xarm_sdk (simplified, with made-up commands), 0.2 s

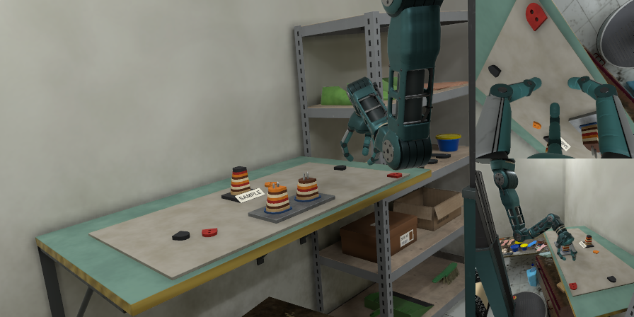R 401 -245 102, 24 -14 -96, -31 93 -21, 52, tips 0 -34 153, 29 17 153, -30 17 153. Base. Camera -428 905 409, 77 -61 -20, -64 -76 -11
arm.set_servo_cartesian([401.2, -244.8, 101.6, -167.6, 10.4, -159.1])
arm.set_gripper_position(298)
arm.move_thumb(0.0, -34.1, 152.8)
arm.move_index(29.4, 17.0, 152.8)
arm.move_middle(-29.9, 17.3, 152.7)
base.move(0.0, 0.0, 0.0)

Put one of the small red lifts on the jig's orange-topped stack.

arm.set_servo_cartesian([389.9, -306.3, 89.4, -159.7, 5.6, -170.8])
arm.set_gripper_position(301)
arm.move_thumb(0.0, -33.6, 152.5)
arm.move_index(29.4, 17.5, 152.9)
arm.move_middle(-30.0, 17.7, 152.8)
